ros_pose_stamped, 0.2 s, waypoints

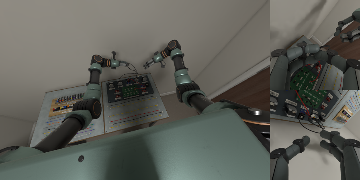R 626 -225 278, 14 69 -71, -59 64 50, 19, tips 0 -18 145, 12 18 146, -12 17 147. L 671 -74 290, 23 -85 -47, -77 -45 44, 0, tips 0 8 129, 12 -1 130, -12 0 130. Base. Camera 121 -16 812, 49 -11 -86, -22 -98 0
right_pose: {position: {x: 0.6257, y: -0.2248, z: 0.2783}, orientation: {x: -0.265, y: 0.886, z: 0.335, w: 0.180}}
right_gripper: {position: 0.0186}
right_thumb: {thumb_x: 0.0000, thumb_y: -0.0183, thumb_z: 0.1454}
right_index: {index_x: 0.0115, index_y: 0.0176, index_z: 0.1463}
right_middle: {middle_x: -0.0115, middle_y: 0.0172, middle_z: 0.1466}
left_pose: {position: {x: 0.6707, y: -0.0735, z: 0.2903}, orientation: {x: 0.792, y: -0.326, z: 0.314, w: 0.409}}
left_gripper: {position: 0.0000}
left_thumb: {thumb_x: 0.0000, thumb_y: 0.0079, thumb_z: 0.1294}
left_index: {index_x: 0.0115, index_y: -0.0007, index_z: 0.1305}
left_middle: {middle_x: -0.0115, middle_y: -0.0004, middle_z: 0.1304}
base: {forward: 0.0000, left: 0.0000, turn_left: 0.000}

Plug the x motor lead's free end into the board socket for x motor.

right_pose: {position: {x: 0.6243, y: -0.2170, z: 0.2680}, orientation: {x: -0.264, y: 0.897, z: 0.317, w: 0.160}}
right_gripper: {position: 0.0235}
right_thumb: {thumb_x: 0.0000, thumb_y: -0.0214, thumb_z: 0.1454}
right_index: {index_x: 0.0115, index_y: 0.0196, index_z: 0.1462}
right_middle: {middle_x: -0.0115, middle_y: 0.0202, middle_z: 0.1466}
left_pose: {position: {x: 0.6705, y: -0.0740, z: 0.2903}, orientation: {x: 0.792, y: -0.326, z: 0.314, w: 0.409}}
left_thumb: {thumb_x: 0.0000, thumb_y: -0.0063, thumb_z: 0.1188}
left_index: {index_x: 0.0115, index_y: 0.0119, index_z: 0.1213}
left_middle: {middle_x: -0.0115, middle_y: 0.0115, middle_z: 0.1219}
base: {forward: -0.0002, left: -0.0002, turn_left: 0.000}
